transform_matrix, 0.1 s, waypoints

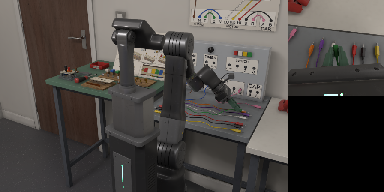R 502 -101 62, 26 -66 -70, -93 -37 0, 12. Base. Camera -795 -580 671, 71 59 -38, 63 -78 -2
matrix: 0.259 -0.930 0.260 0.502 -0.655 -0.367 -0.661 -0.101 0.710 0.000 -0.704 0.062; gripper: 0.012
base: 0.000 0.000 0.000

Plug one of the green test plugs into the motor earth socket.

matrix: 0.317 -0.893 0.318 0.514 -0.630 -0.449 -0.633 -0.081 0.708 0.000 -0.706 0.072; gripper: 0.000
